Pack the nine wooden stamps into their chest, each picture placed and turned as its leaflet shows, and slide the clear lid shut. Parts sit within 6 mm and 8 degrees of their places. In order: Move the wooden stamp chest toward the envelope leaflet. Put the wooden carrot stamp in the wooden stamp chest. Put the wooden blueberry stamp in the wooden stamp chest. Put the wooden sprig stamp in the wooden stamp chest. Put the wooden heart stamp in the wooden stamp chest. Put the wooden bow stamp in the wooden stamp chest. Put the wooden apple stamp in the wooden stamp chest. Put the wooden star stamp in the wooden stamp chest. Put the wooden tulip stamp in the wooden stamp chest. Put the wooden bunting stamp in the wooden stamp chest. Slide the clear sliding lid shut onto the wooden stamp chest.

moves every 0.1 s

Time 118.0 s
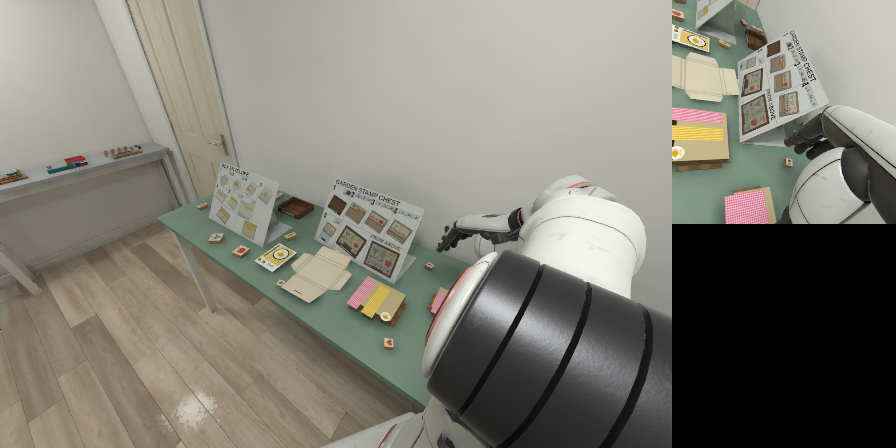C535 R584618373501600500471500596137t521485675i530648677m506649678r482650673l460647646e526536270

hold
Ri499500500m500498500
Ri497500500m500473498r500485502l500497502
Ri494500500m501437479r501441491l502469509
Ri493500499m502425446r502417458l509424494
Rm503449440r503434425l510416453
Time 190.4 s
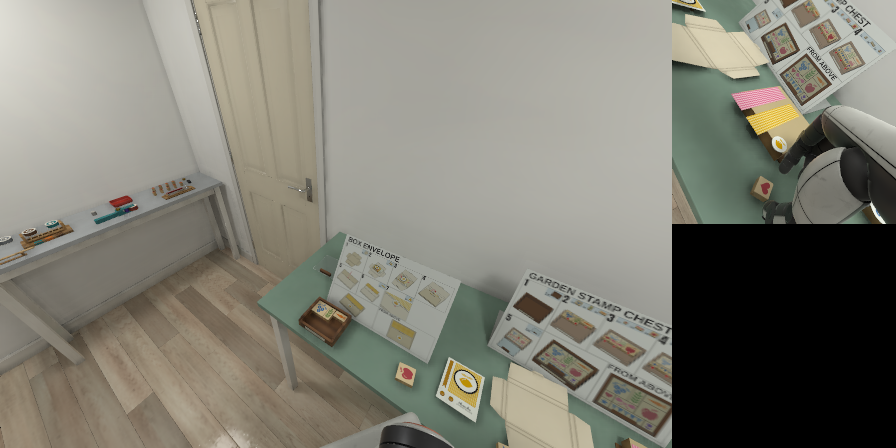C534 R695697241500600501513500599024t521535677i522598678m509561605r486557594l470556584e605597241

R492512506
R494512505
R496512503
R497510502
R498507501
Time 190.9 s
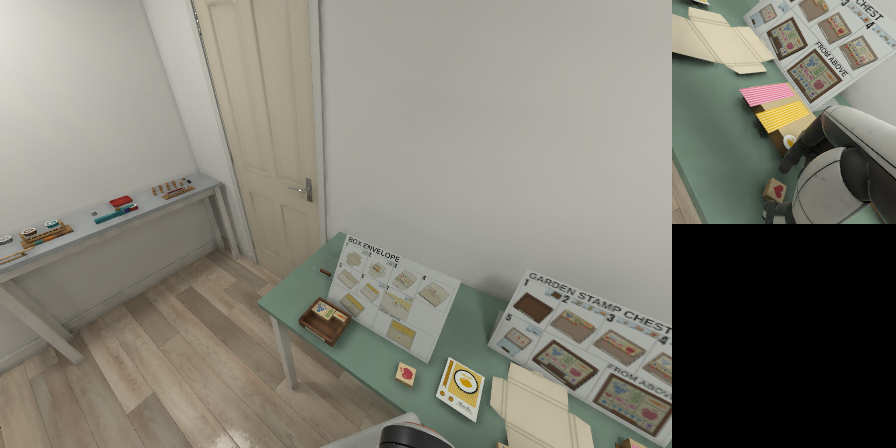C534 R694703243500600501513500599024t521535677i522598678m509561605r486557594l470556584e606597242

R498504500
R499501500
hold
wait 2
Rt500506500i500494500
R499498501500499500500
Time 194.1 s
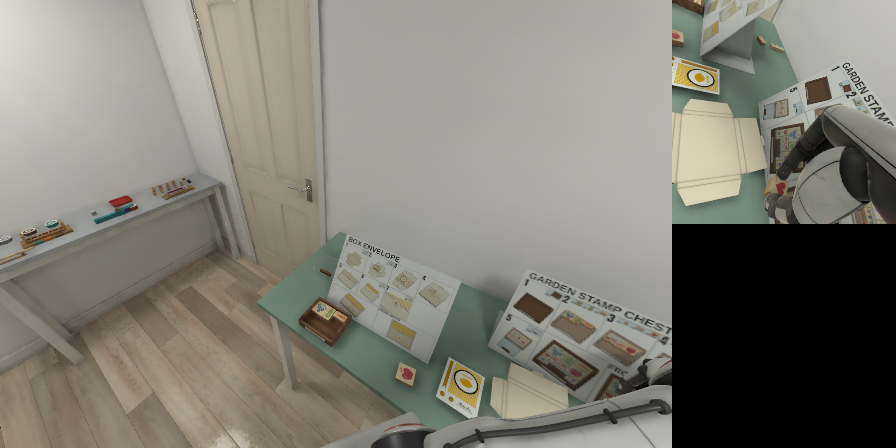C534 R676673309498600501467499594010t522544677i522587678m509564589r486561579l469559572e596570276

R476481563504489497500
R474481562504490496500
R472481562505490495500
R471480560505489495500
R470479558506490495500
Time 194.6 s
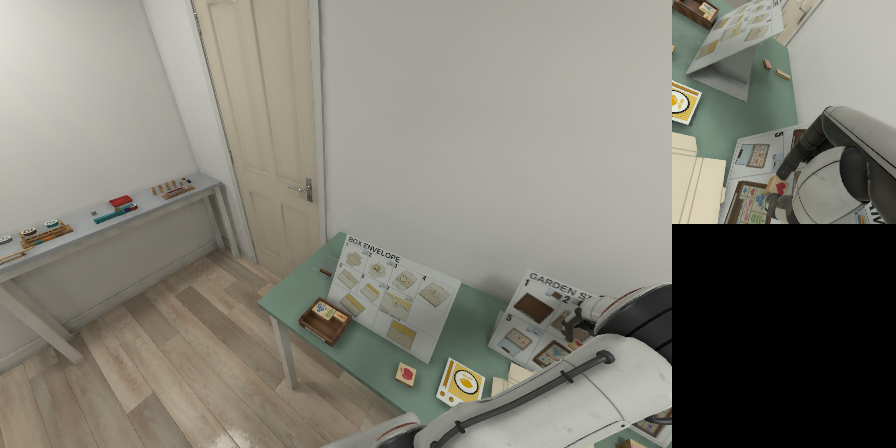C534 R662662347507599508446497584010t522544677i522587678m509564589r486561579l469559572e587562289

R468478556506491494500
R466477554507491494500
R464477553507491494500
R461476551507492494500
R459474547507493494500
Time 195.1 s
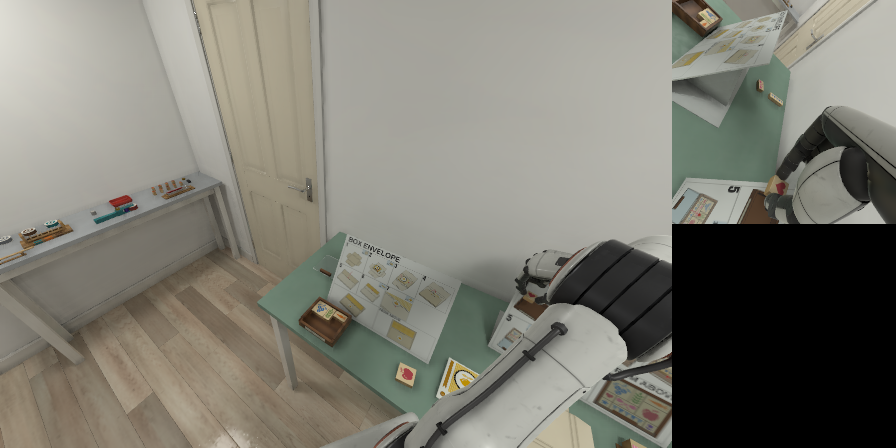C535 R644650377517596520432496573010t522544677i522587678m509564589r486561579l469559572e573554296

R456472543508493495500
R453471539508494496500
R448471535507495496500
R446471531507495497500
R444472527507495498500t500511497
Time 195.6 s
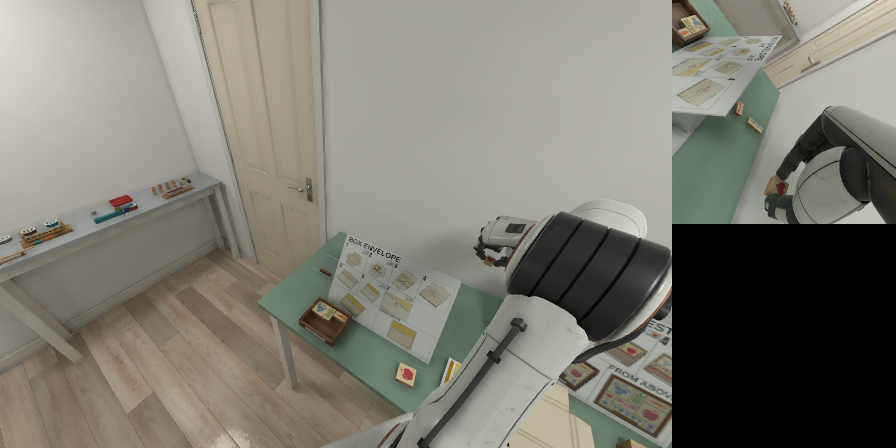C535 R618634399523591534424495565010t522544677i522587678m509564589r486561579l469559572e556545295

R442473523506496498500
R438477518505496499500
R436481513505496500500
R434486508505496502500
R433492504504496503500
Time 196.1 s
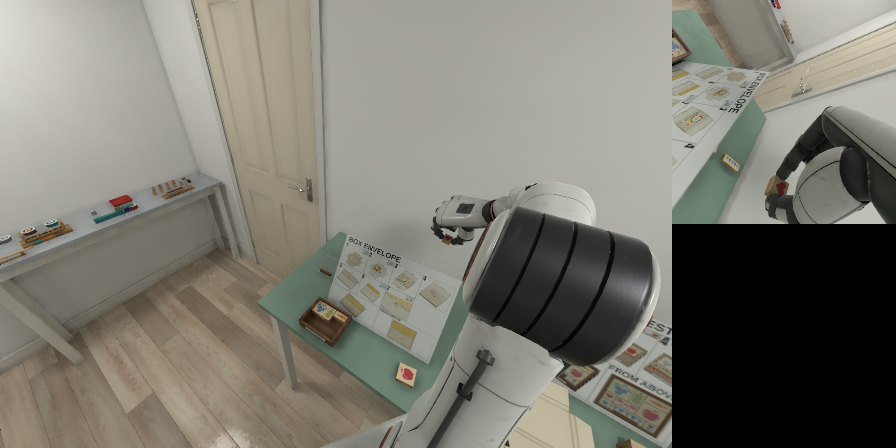C535 R584623409522587543420491559010t521545677i522587678m509564589r486561579l469559572e539538286

R432500500502496503500
R433507498501496504500
R435516497500496505500
R439523496499497507500
R441530495497497508500
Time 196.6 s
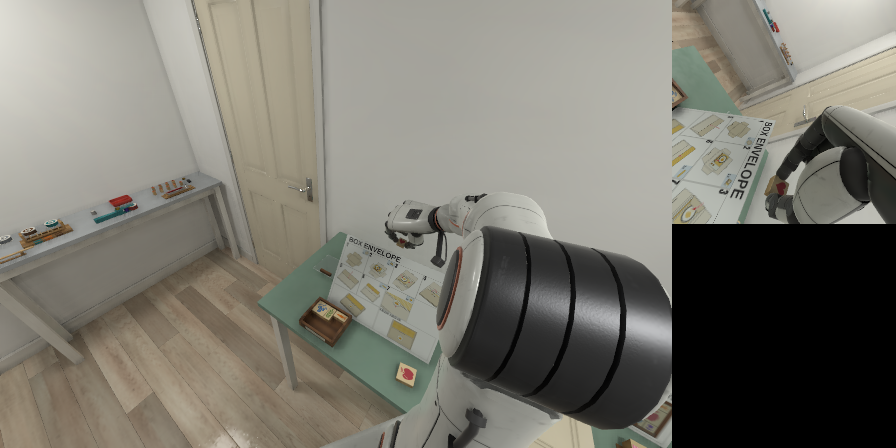C535 R548629409514588545418485555010t521545676i522587678m509564589r486561579l469559572e530536278

R444535494496497508500
R446540493494498509500
R448543492493498509500
R451544490493497508500
R453546488492498507500
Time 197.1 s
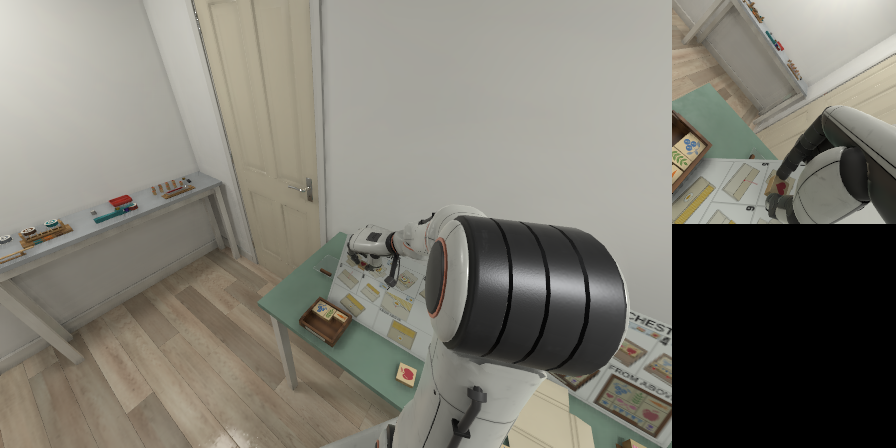C535 R518651404500594534418481553010t521545676i522587678m509564589r486561579l469559572e530537285

R455546487491499506500
R455549486491498505500
R457548485491499505500
R459548484491500504500
R463544484492500503500
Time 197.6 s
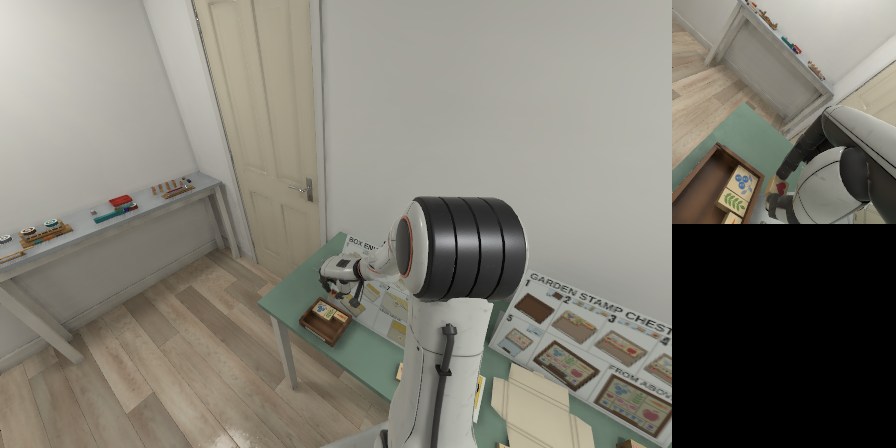C535 R493677396493598516418485556010t521545676i522587678m509564589r486561579l469559572e527541302

R467540485493500503500
R477529488495500502500
R485520491496500502500
R493509495
hold
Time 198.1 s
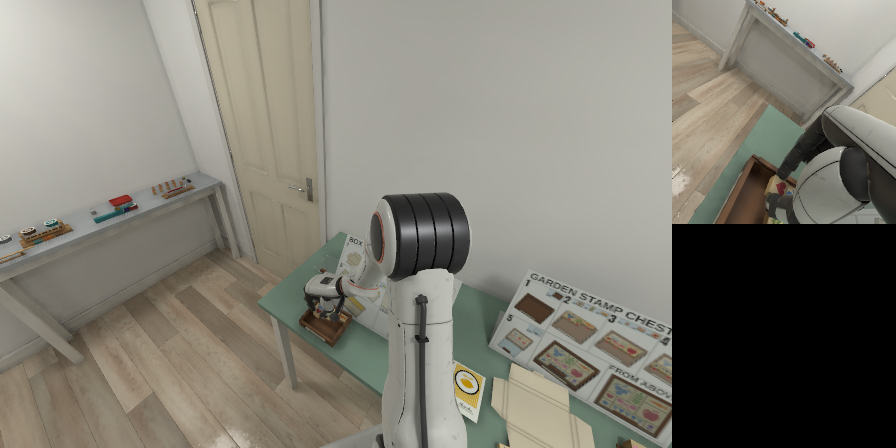C535 R481692390490599507419488557010t521545676i522587678m509564589r486561579l469559572e523546313

hold
hold
hold
hold
R501500499
R502500498
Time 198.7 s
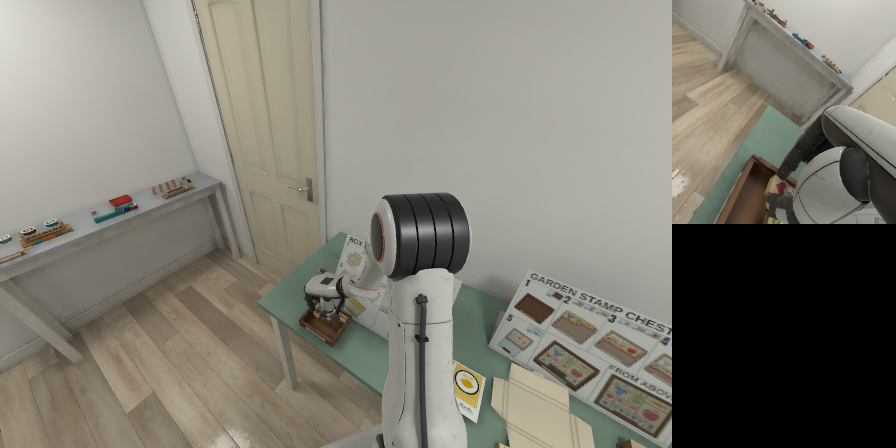C535 R482692390490599507419488557010t521545676i522587678m509564589r486561579l469559572e523547313

hold
hold
hold
R499501500500499499500
R497502501499499498500
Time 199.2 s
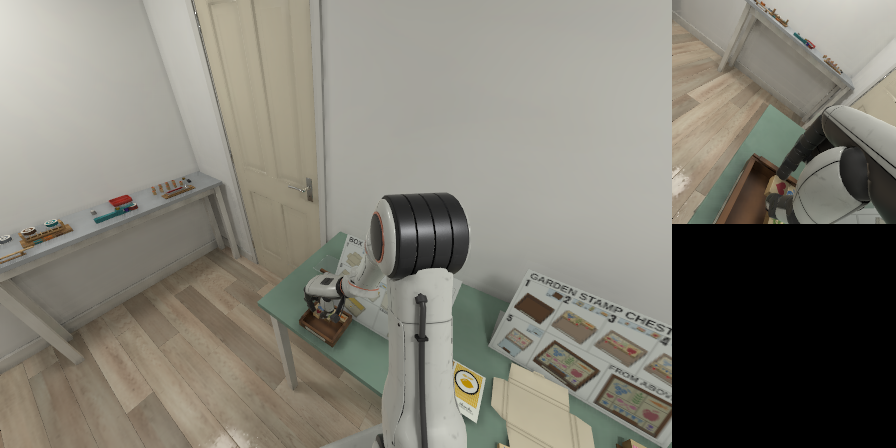C535 R481692390491599507418489556010t521545676i522587678m509564589r486561579l469559572e523547313

R497503501t502510497
R499505501
R500508500
R500511499
R500512499
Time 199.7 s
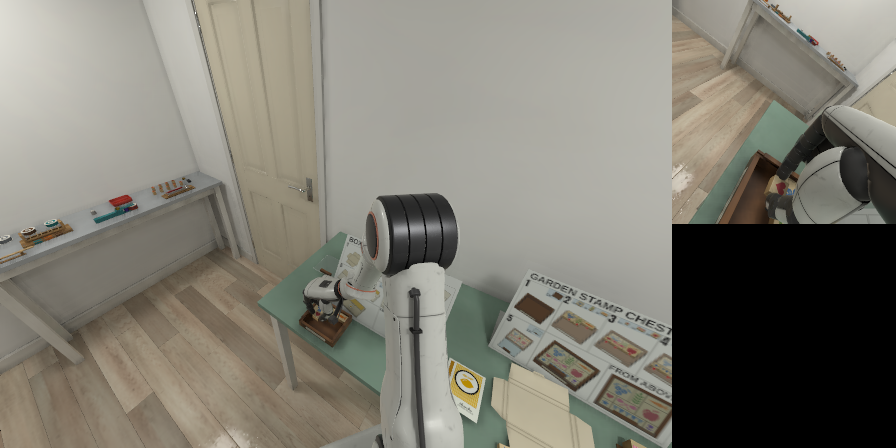C535 R481697390491599506418490556010t522544676i522587678m509564589r486561579l469559572e522549317

R500511500
R501510499
R501508499
R501505500
hold
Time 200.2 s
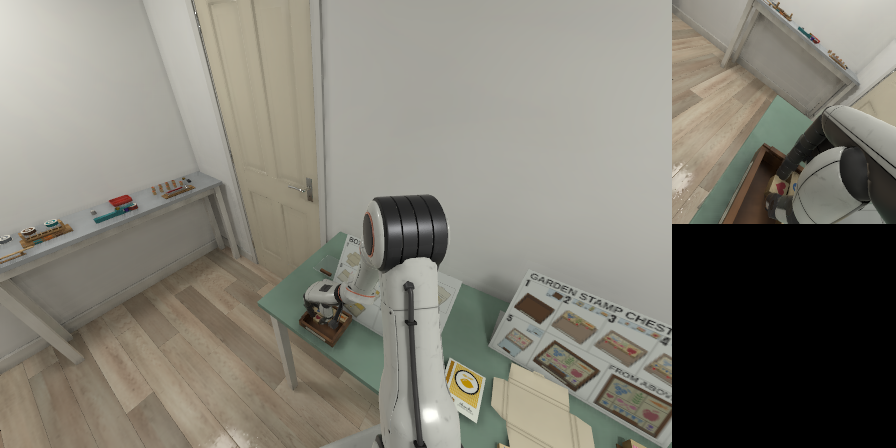C535 R481702390491599506418490556010t522544676i522587678m509564589r486561579l469559572e522552321

R501500500
hold
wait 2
Rt501505499i501495499
Rt500501500i500499500
Rt500499500i500501500
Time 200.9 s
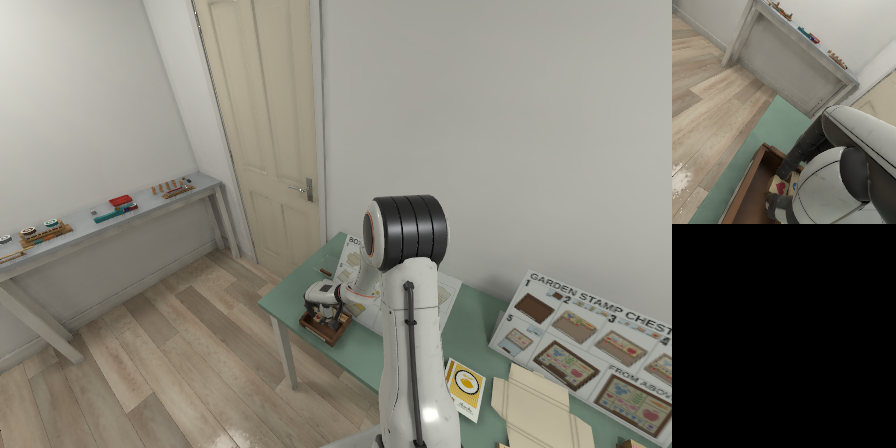C535 R481702390491599506418490556011t522544676i522587678m509564589r486561579l469559572e522552321

Rt500498500i500501500
Rt500498500i500502500
Rt500497500i499503500
hold
Rt500499500i500503500m500497505r500497504l501498505
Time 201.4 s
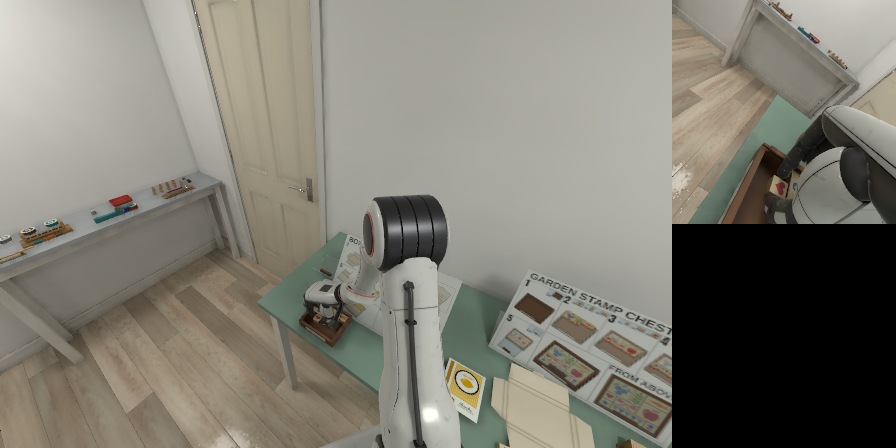C535 R481702390491599506418490556017t522540677i521591678m509564590r486561580l469559572e522552321

Rm500499505r500495506l500498504
Rm500499510r500499507l501497508
R501499498502500503500m500500507r500499505l501499505
R503498496506500509500m500500503l500500504
R505498495510500514500m499500503r500500503l500500502
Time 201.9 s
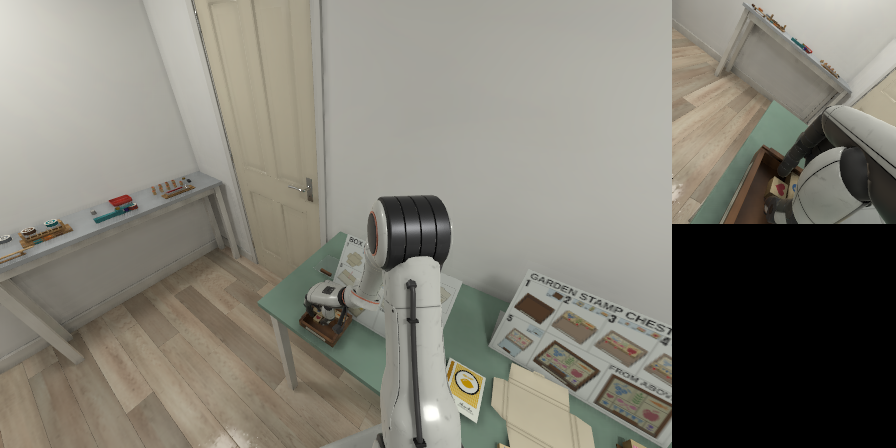C535 R481701390483598512419479555017t522540677i522593679m509562599r486557589l469556581e524552322

R506499495511500516500r500500503l501500502
R503500497510500516500m500500503r500500503l501500502
R499499500510500515500m500500503r500500503l501500502
R496499502508500513500m500500503l500499502
R495500503506500510500m500500503r500500502
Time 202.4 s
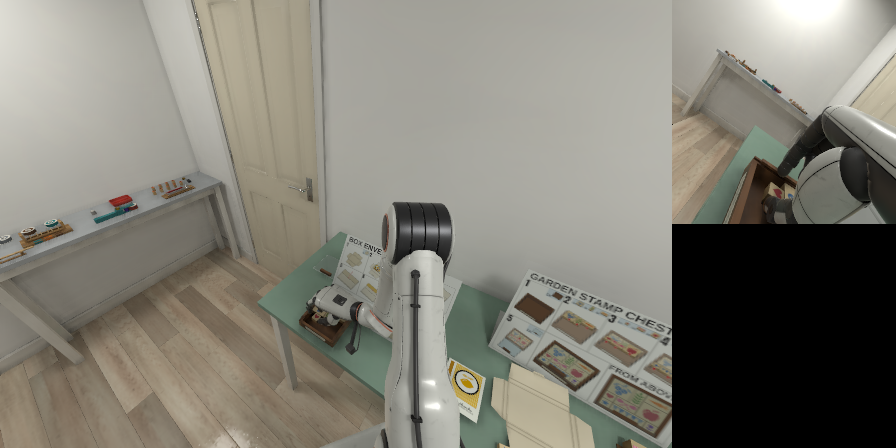C535 R480700391459586529429450549016t522540677i522594679m509562604r486557593l470556585e531561332

R494500504503500506500
R493500504
R493499504l501500500
R494499503501500500500
R495499503
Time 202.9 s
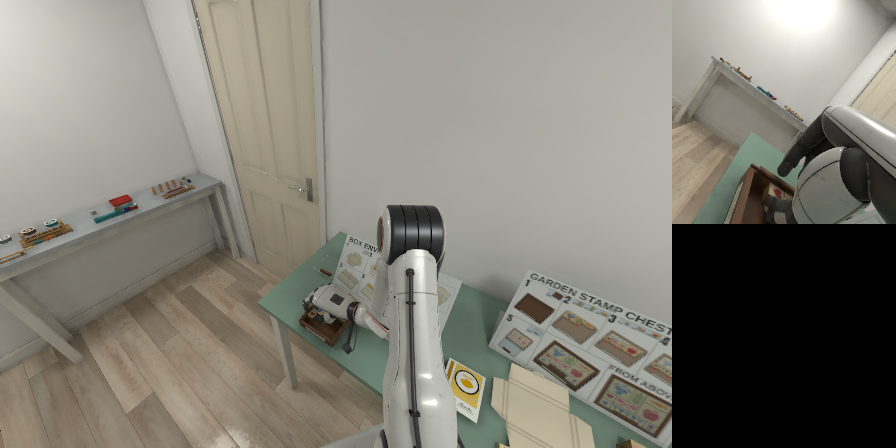C535 R476700394456584531430446548017t522540677i522593679m509562606r486557594l470555585e530564335

R496500502
R497500501
hold
R500498499
R502495498t499501500
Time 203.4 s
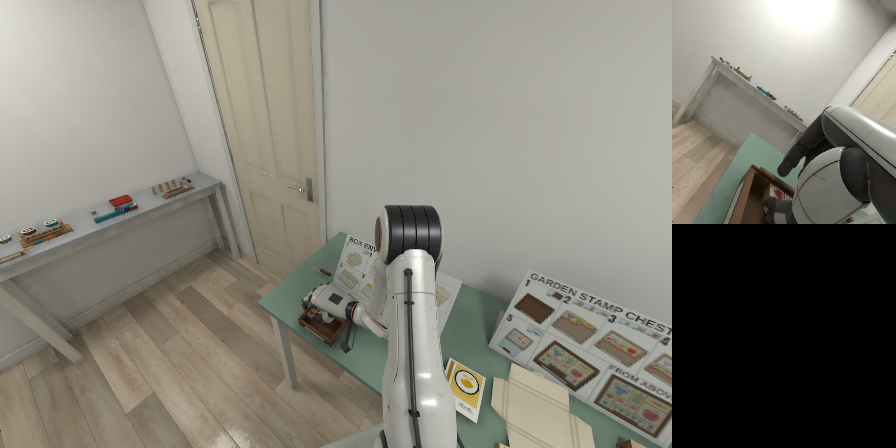C535 R475700394456584531431446548017t522539677i522593679m509562606r486557594l470555585e529564335

R502491498
R502488498
R502489498
R501494499
hold
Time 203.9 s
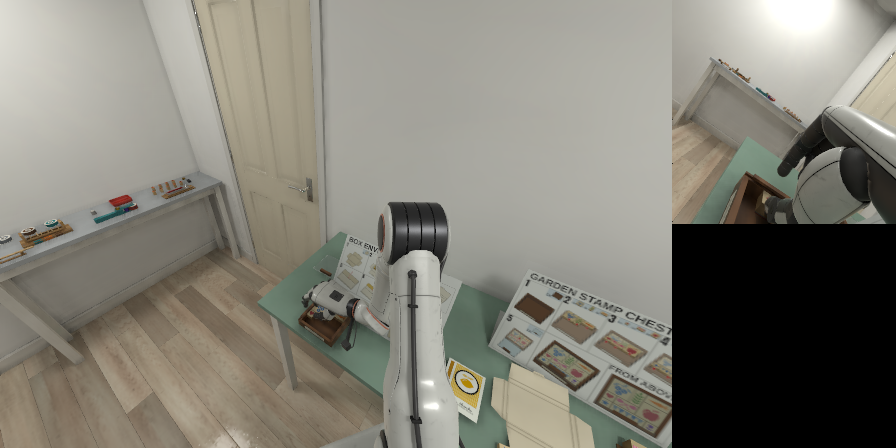C535 R476695394456584531431446548016t521540677i522593679m509562606r486557594l470555585e529561332

hold
hold
R500490503500501499500t500495500i499504499
R499483509500503497500t500489500i499510499
R496481523501508491500t501485500i500515500
R493483538502512486500t501486500i500514500
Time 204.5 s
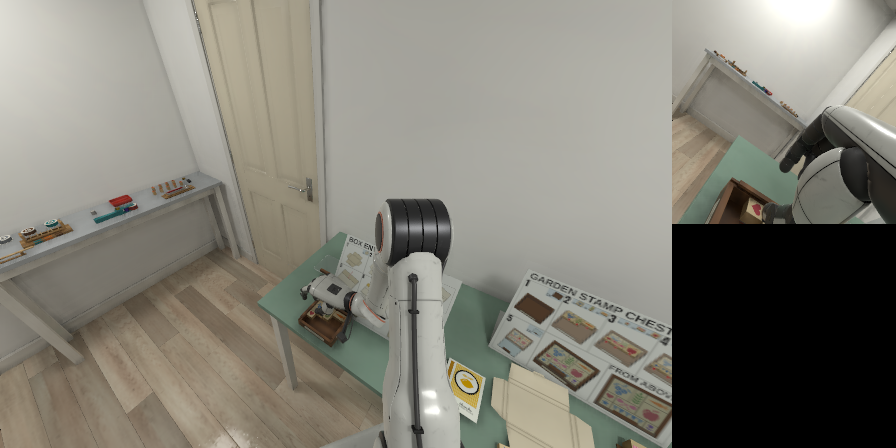C535 R475690399463587534430450552032t521529677i521603678m509562606r486557594l470555585e526555326

R493485548502515484500
R495488551500516483500
R497489552497515484500t500499500
R499488552495515486500
R503490550493515488500
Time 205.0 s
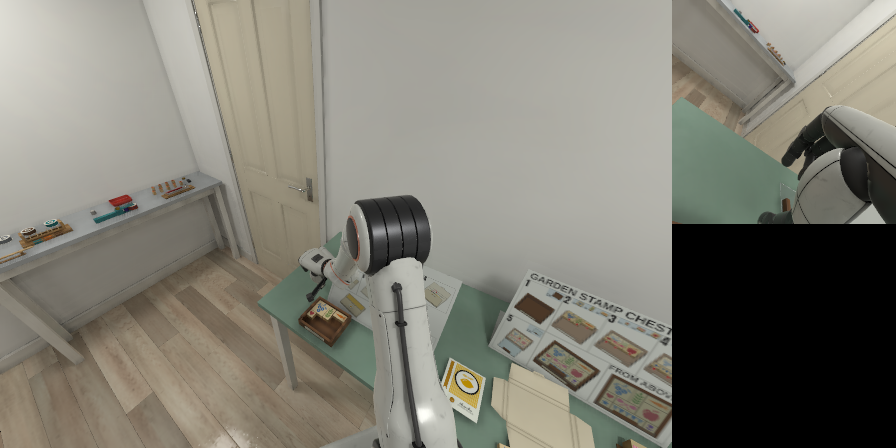C535 R475685428499594534436473572045t522521677i521612678m509562606r486557594l470555585e516553321

R507491550491515490500
R514492549491514490500
R520492550492513489500
R526491550492512489500
R532491549493512489500
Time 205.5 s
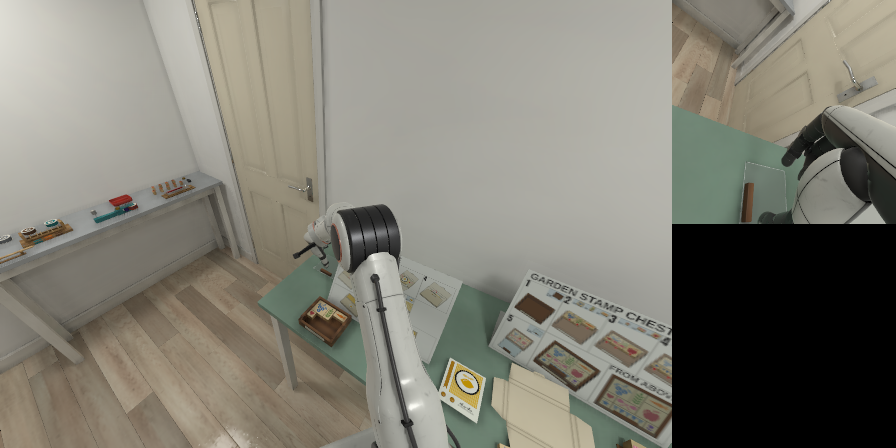C535 R484683454524596513455500589045t522521677i521612678m509562606r486557594l470555585e511564333

R535494541493509490500
R538495536492506493500
R544496529491502498500
R547496521490498503500
R549495510490494509500
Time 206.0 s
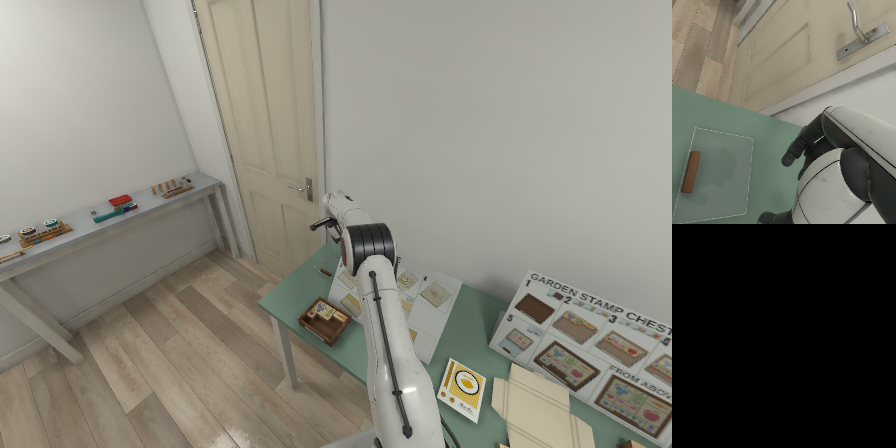C535 R506680470532594492463520591045t522521677i521612678m509562606r486557594l470555585e516584348

R550495500490491513500
R551497491491487515500
R549500485494484515500
R549505480497481514500
R548510476499479513500
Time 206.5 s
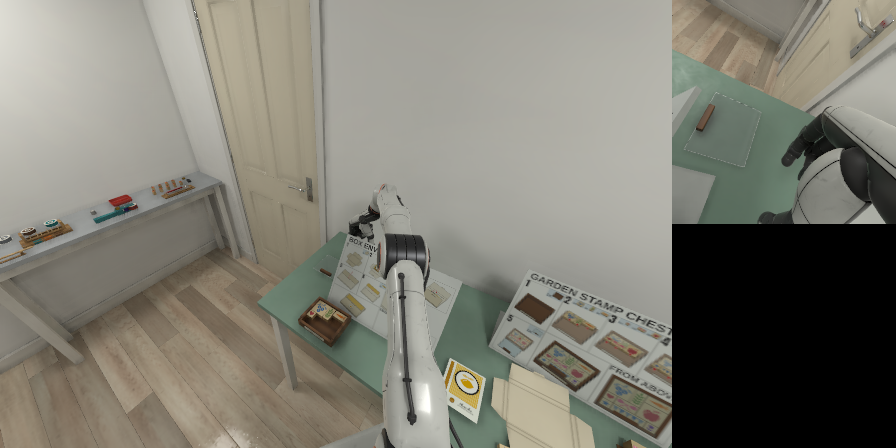C535 R529680466515598484439522576045t522521677i521612678m509562606r486557594l470555585e537593353

R546515472501478512500
R544519470504477510500
R537521470505479507500
R530522472506481506500
R522519478505485504500
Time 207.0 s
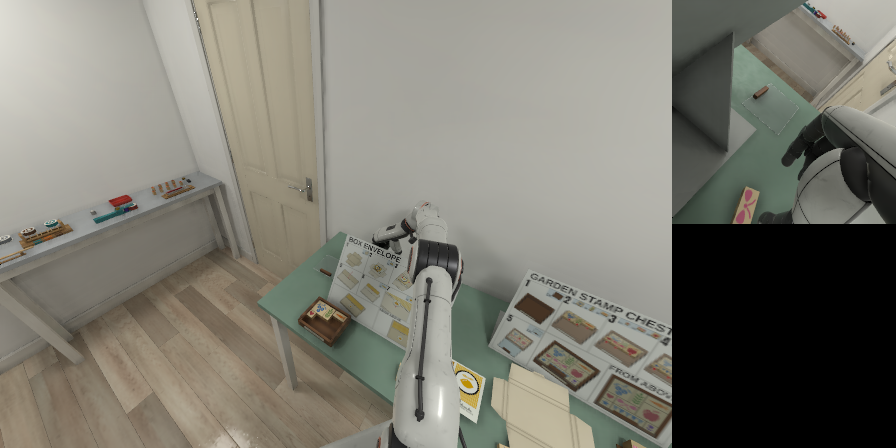C535 R552691452502600497409503541045t522521677i521612678m509562606r486557594l470555585e553596350

R515515484503490502500
R506508490501495501500
hold
hold
hold
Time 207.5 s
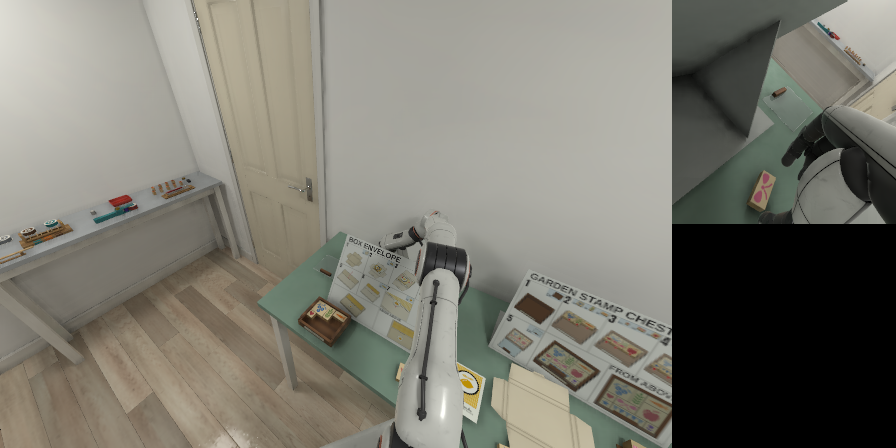C535 R556695448499600500405499532045t522521677i521612678m509562606r486557594l470555585e556598350

hold
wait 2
R499499498
hold
R499498499
R499498499
